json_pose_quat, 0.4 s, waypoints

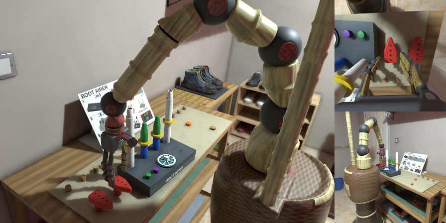R 466 322 111, -1 -1 -100, -7 100 -1, 64. Camera -84 816 741, 51 -73 -45, -80 -60 6
{"arm": {"position": [0.466, 0.322, 0.111], "rotation": [0.004, 0.035, -0.999, 0.003], "gripper": 0.064}}

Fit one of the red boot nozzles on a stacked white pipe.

{"arm": {"position": [0.467, 0.324, 0.077], "rotation": [0.004, 0.034, -0.999, 0.003]}}
